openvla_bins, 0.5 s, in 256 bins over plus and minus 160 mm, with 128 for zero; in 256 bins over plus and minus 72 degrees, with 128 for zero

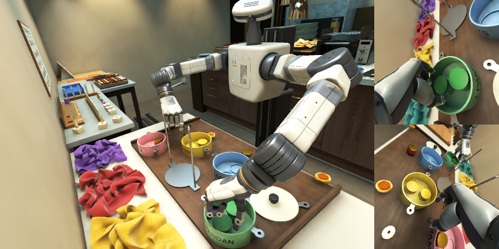R -39 13 860, 10 89 44, 38 37 -85, 29, tips 15 16 124, 15 77 125, 7 43 74, -10 40 66, -21 39 59. L 87 234 488, -2 97 24, 86 14 -49, 34, tips 15 -13 124, 15 -80 125, 6 -44 73, -10 -40 64, -21 -39 58. Base. Camera 488, -10 -90 -43

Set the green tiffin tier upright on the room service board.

128 128 128 128 128 128 78 128 128 128 128 128 128 128 128 128 128 128 128 128 128 128 129 104 121 131 96 114 91 128 128 128 128 128 128 128 128 128 128 128 129 128 128 129 128 128 128
